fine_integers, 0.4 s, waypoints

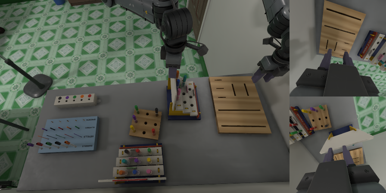R 251 -133 347, 1 1 -100, -98 21 -1, 32. L 260 249 253, 0 0 -100, 0 -100 0, 39. Base. Camera 617 -210 838, -47 -7 -88, 3 99 -10
25078,-13332,34745,-19673,24246,2,3222,25951,24937,25268,31394,-35,-27,3902,0,0,0

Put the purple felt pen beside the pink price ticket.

30486,-21453,27560,-13375,28213,-32,3222,25974,24977,25279,31404,-34,-24,3902,-6,-13,0
